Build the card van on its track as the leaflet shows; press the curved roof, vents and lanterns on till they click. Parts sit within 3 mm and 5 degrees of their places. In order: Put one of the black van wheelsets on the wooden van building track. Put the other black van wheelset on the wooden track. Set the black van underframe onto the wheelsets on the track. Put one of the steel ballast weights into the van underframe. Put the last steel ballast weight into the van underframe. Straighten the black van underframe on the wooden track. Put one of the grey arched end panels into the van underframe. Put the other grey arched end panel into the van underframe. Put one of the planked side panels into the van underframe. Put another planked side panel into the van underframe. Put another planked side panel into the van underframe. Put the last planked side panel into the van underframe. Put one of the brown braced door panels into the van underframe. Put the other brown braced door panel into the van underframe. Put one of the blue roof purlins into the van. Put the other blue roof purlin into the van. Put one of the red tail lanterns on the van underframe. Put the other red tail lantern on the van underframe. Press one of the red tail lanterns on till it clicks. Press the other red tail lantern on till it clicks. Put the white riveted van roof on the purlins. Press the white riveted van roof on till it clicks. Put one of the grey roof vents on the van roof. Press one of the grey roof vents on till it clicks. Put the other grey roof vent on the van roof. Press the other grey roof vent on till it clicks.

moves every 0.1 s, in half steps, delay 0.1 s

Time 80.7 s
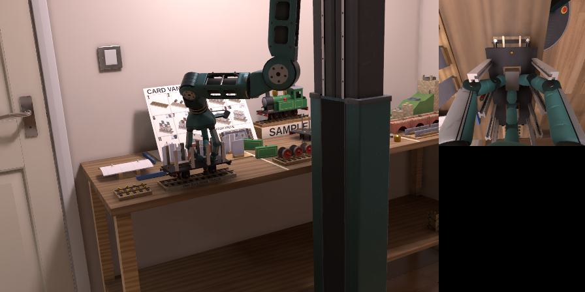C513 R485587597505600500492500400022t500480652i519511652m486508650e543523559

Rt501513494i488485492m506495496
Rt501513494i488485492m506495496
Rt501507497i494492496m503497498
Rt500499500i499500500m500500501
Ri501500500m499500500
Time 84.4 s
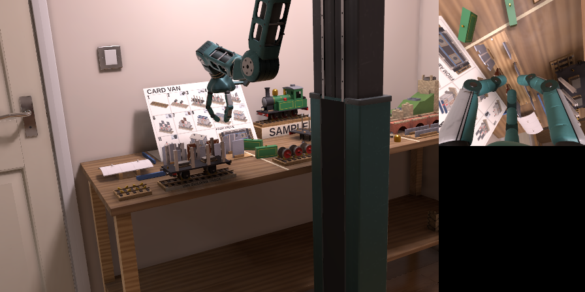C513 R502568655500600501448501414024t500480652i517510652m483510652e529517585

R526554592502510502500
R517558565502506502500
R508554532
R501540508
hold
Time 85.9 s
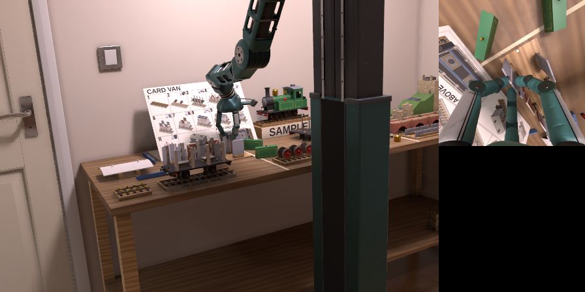C513 R506588670499600502444501417011t500488653i512507653m488507652e526510598

Rt500505500i496497500m504498500
Rt500505500i495497500m504498500
Rt500499500i500500499m504498500
Rt500499499i500500499m505497500
Rt500501499i497499499m503498500
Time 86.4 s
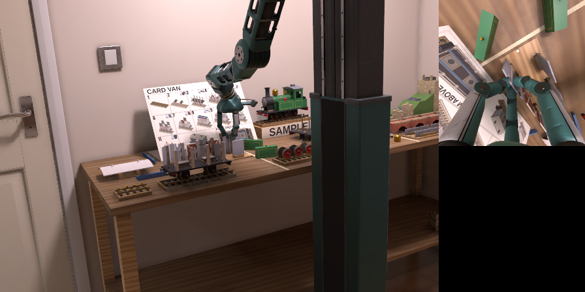C513 R506588670499600502444501417005t500490653i511507653m492505653e526510598

Rt500506498i492496497m504498497
hold
hold
R500480500
R500456500
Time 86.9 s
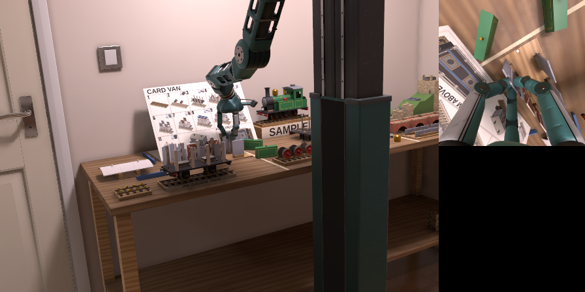C513 R506587670499600502444501417003t500492653i510506653m493504652e526511597

R500426500
R498404494500498500500
R486396473500488500500
R470406444498476498500
R452434415498462498500
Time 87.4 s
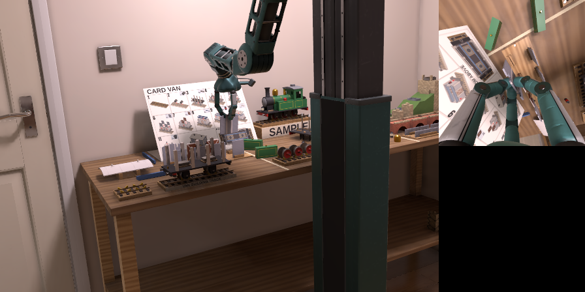C513 R503564664499600503451502413002t500492653i510506653m493504652e528514590

R438462394496452496500
R434482384496444496500
R434488382496440498500
R434492382494440498500
R434492382494438498500
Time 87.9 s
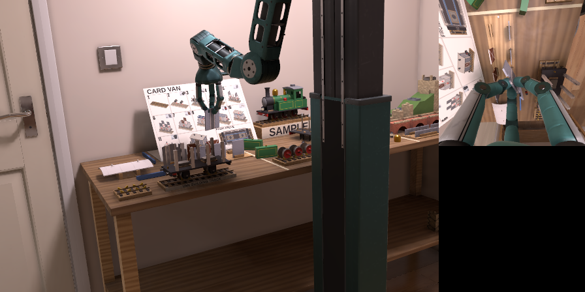C513 R487557635501600500498500400002t500492653i510506653m493504652e530520574

R434492382494434498500
R432492382494434498500
R432492382494432500500
R432492382492432501500
R432492382492432501500
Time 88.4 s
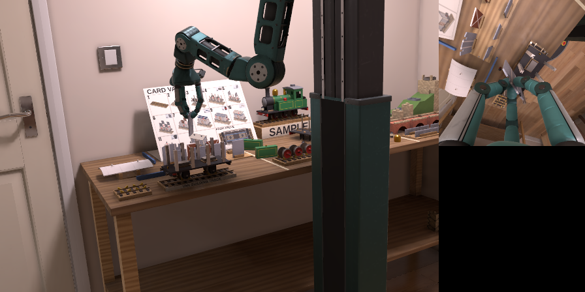C513 R470555605503600497554496416002t500492653i510506653m493504652e532521565

R434494386492434503500
R448506409494448502500
R466516438494464502500
R482514469496482500500
R493506490498494500500
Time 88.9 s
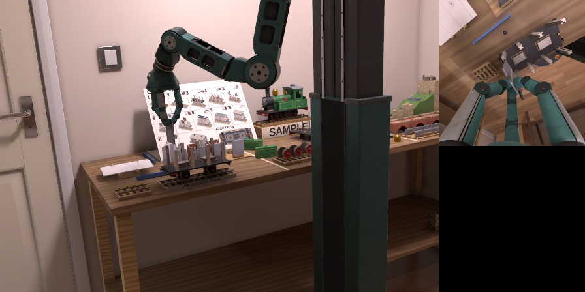C513 R458556585505600495583493444002t500492653i510506653m493504652e530521562

hold
hold
R498506498504500498500
R496510498508498495500
R496508498508498495500
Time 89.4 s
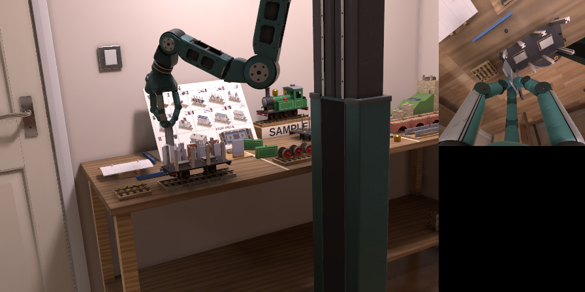C513 R458557584506600497583493445002t500492653i510506653m493504652e529521562

R498506500
R500508500
R502510500
R500506502
R500504502502498500500
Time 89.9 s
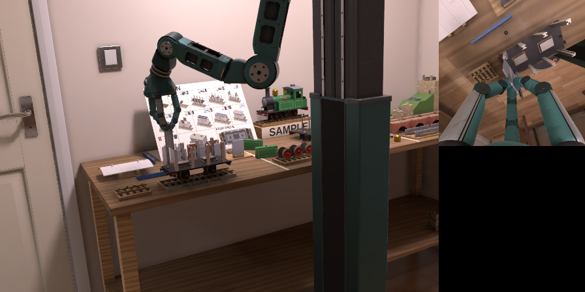C513 R458559585507600499583494445002t500492653i510506653m492504652e529521562

R498504502
R500506500
R500508500
R500510500
hold
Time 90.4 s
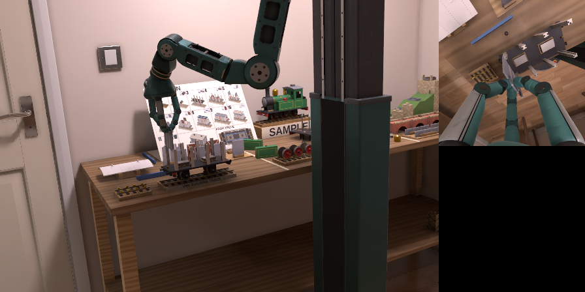C513 R457560585507600500584494446002t500492652i510506653m492504652e530521562

hold
hold
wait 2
R500496500
R500490500
R500482500
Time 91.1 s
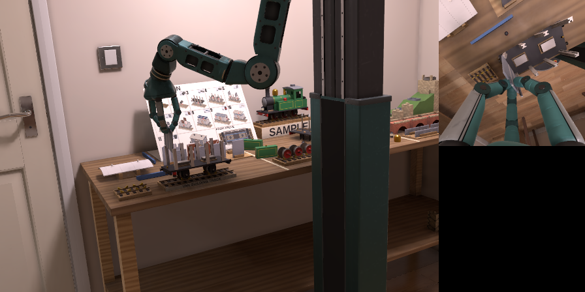C513 R457560585507600500584494446002t500492652i510506653m493504652e529521562

R500480500t500504498m503499498
hold
hold
hold
R498496502483500493500
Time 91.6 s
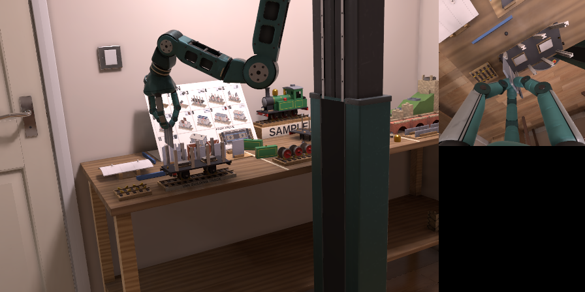C513 R458557585507600500584494446002t500493652i510506653m492504652e529521562

R498494504471502488500
R498494506477502490500
R500498504492500495500
R500500500
Ri492497496m503499499
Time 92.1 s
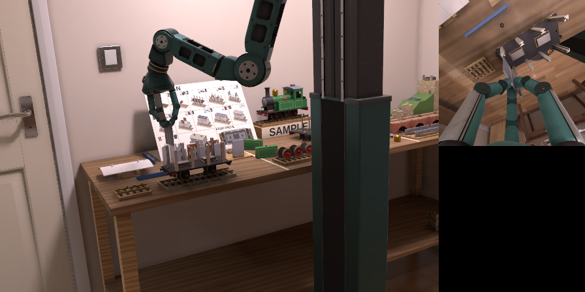C513 R457556585514598485583481447002t500493652i510506653m492504652e523519565

hold
R500502498502500500500
R500506498504498500500
R500508500i492497496m503499499
R500506500i492497496m503499499
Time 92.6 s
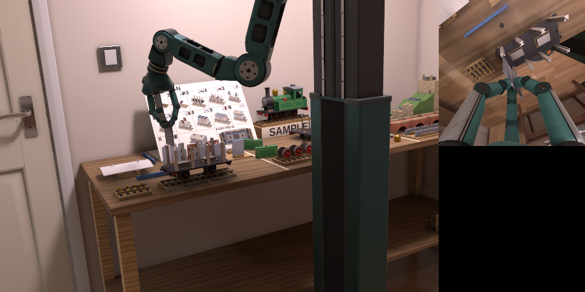C513 R458557585514598487583482447002t500493652i510506653m492504652e524520565

R502506500i492497496
R502508500i492497496
R500508502i492497496m503499498
R496504504498500500500i492497496m503499498
R496502504i492497496m503499498
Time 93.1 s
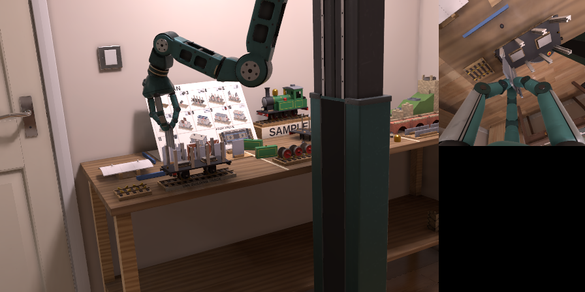C513 R458559585514598487583482447002t500493652i510506653m492504652e524520565

R498506502i492497497m503499499
R500510500i492497497m503499499
R502512500i492497497m503499499
Ri492497496m503499499
R500506500t500503499i492497496m504498498
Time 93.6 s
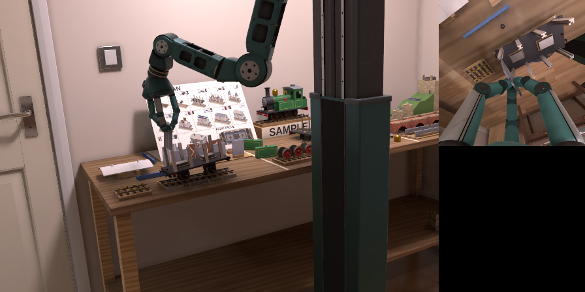C513 R457560585514598487583482448002t500493652i510506654m492504652e524520565

hold
hold
hold
R500496500
R500490500
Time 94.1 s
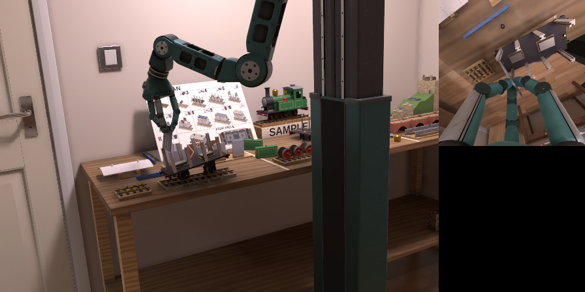C513 R457560585513598487583481448002t500493652i511506654m492504652e524520565

R500484500
R500482500i493496497
R498486500
Rt500504498
hold
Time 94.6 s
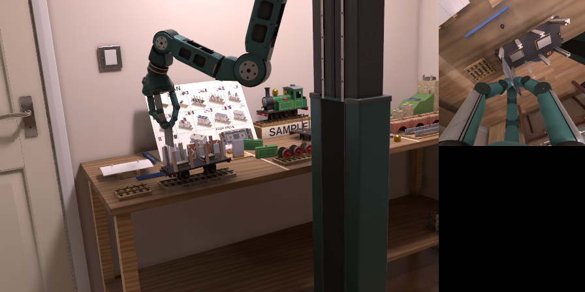C513 R457557585513598487583482448002t500493653i510506654m492504652e523519565

R502500500
R500500500500500498500
R498498498500504494500
R496496496499506490500
R496498498499504492500
